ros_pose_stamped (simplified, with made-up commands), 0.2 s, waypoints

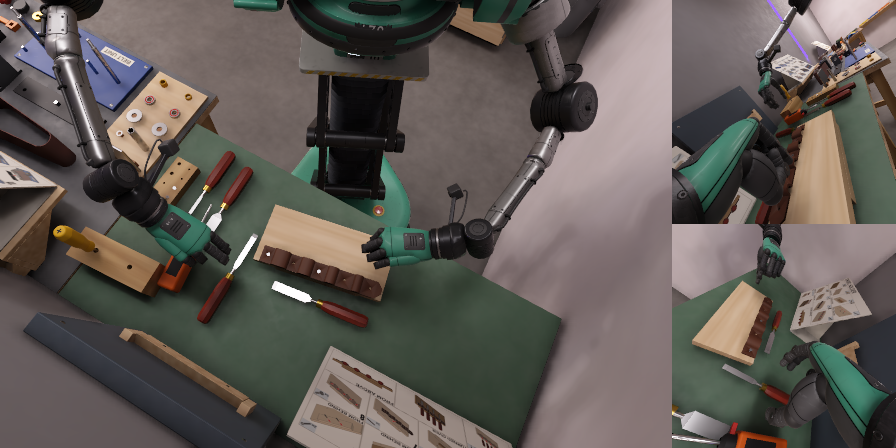R 456 -295 970, 2 1 -100, 47 88 1, 66, tips 15 7 125, 24 87 126, 7 88 126, -10 40 66, -22 39 60. L 431 33 929, 3 -50 -86, -6 86 -50, 0, tips 21 -44 81, 18 -48 125, 6 -44 74, -10 -40 66, -22 -39 60. Base. Camera 663 -55 1732, -33 2 -94, -5 100 4
right_pose: {position: {x: 0.4557, y: -0.2955, z: 0.9702}, orientation: {x: 0.244, y: 0.970, z: 0.006, w: 0.007}}
right_gripper: {position: 0.0655}
right_thumb: {thumb_x: 0.0148, thumb_y: 0.0070, thumb_z: 0.1246}
right_index: {index_x: 0.0235, index_y: 0.0870, index_z: 0.1257}
right_middle: {middle_x: 0.0066, middle_y: 0.0881, middle_z: 0.1256}
right_ring: {ring_x: -0.0100, ring_y: 0.0403, ring_z: 0.0663}
right_little: {little_x: -0.0215, little_y: 0.0386, little_z: 0.0601}
left_pose: {position: {x: 0.4312, y: 0.0333, z: 0.9293}, orientation: {x: -0.033, y: 0.965, z: -0.261, w: 0.007}}
left_gripper: {position: 0.0000}
left_thumb: {thumb_x: 0.0210, thumb_y: -0.0440, thumb_z: 0.0805}
left_index: {index_x: 0.0176, index_y: -0.0476, index_z: 0.1245}
left_middle: {middle_x: 0.0059, middle_y: -0.0438, middle_z: 0.0743}
left_ring: {ring_x: -0.0097, ring_y: -0.0403, ring_z: 0.0661}
left_little: {little_x: -0.0223, little_y: -0.0388, little_z: 0.0596}
base: {forward: 0.0000, left: 0.0000, turn_left: 0.000}

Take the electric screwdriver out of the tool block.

right_pose: {position: {x: 0.4602, y: -0.3410, z: 0.9509}, orientation: {x: 0.197, y: 0.980, z: 0.004, w: 0.003}}
right_gripper: {position: 0.0647}
right_thumb: {thumb_x: 0.0148, thumb_y: 0.0060, thumb_z: 0.1246}
right_index: {index_x: 0.0235, index_y: 0.0880, index_z: 0.1257}
right_middle: {middle_x: 0.0066, middle_y: 0.0875, middle_z: 0.1256}
right_ring: {ring_x: -0.0102, ring_y: 0.0406, ring_z: 0.0656}
right_little: {little_x: -0.0213, little_y: 0.0386, little_z: 0.0599}
left_pose: {position: {x: 0.4313, y: 0.0334, z: 0.9295}, orientation: {x: -0.033, y: 0.965, z: -0.261, w: 0.007}}
left_thumb: {thumb_x: 0.0211, thumb_y: -0.0441, thumb_z: 0.0806}
left_index: {index_x: 0.0168, index_y: -0.0479, index_z: 0.1243}
left_ring: {ring_x: -0.0095, ring_y: -0.0400, ring_z: 0.0663}
left_little: {little_x: -0.0222, little_y: -0.0390, little_z: 0.0600}
base: {forward: 0.0000, left: 0.0001, turn_left: 0.000}
